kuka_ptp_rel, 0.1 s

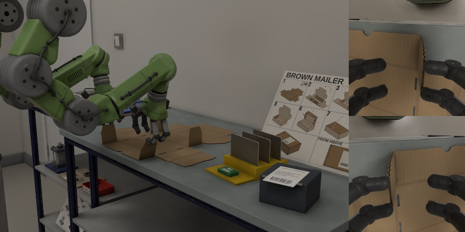R joints 0 -33 67 81 140 150 37, 407 -114 70, 1 34 -94, 0 94 34, 40, tips 18 -25 128, 18 31 130, -18 31 130, -18 -25 128. L joints 0 -33 69 79 83 -149 -20, 409 111 70, 0 -34 -94, 1 94 -34, 40, tips 18 25 128, 18 -31 131, -18 -31 131, -18 25 128. Torso joints 761. Base. Camera -387 -1193 462, 63 74 -23, 76 -64 -1

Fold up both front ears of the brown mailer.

R: PTP_REL {A1 -0.76, A2 0.69, A3 -1.41, A4 1.07, A5 1.58, A6 -0.71, A7 1.75}
R: GRIP(42.2)
R: SET_thumb({thumb_x 0.0, thumb_y -1.3, thumb_z 0.9})
R: SET_ring({ring_x 0.0, ring_y -1.0, ring_z 0.9})
L: PTP_REL {A1 -0.55, A2 0.20, A3 -0.29, A4 -0.04, A5 0.36, A6 1.07, A7 -0.09}
L: GRIP(42.0)
L: SET_thumb({thumb_x 0.0, thumb_y 1.9, thumb_z 0.6})
L: SET_ring({ring_x 0.0, ring_y 1.6, ring_z 0.4})
